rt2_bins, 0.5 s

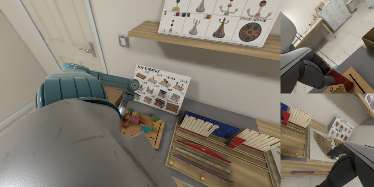R 395 -339 1074, 0 0 -100, 100 0 0, 96, tips 15 -12 123, 21 106 124, 4 106 125. L 169 443 890, -6 -7 -100, 79 60 -9, 3, tips 15 -38 125, 21 -56 125, 5 -56 125. Base. Head 60 45. Camera 74 70 1486, 35 61 -71, 87 -50 0

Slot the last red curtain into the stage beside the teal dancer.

0 128 128 128 128 128 128 0 128 128 128 128 128 128 128 128 128 128 129 157 128 128 128 221 128 132 128 128 124 128 128 125 128 128 128 128 128 128
